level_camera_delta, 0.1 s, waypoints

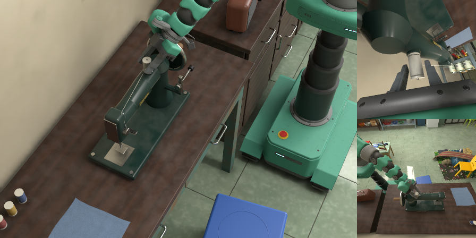R -121 1299 1147, -64 70 -33, 46 0 -89, 39. Camera 1555, -1 81 58, 100 1 0

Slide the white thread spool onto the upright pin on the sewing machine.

R500500500501500500521
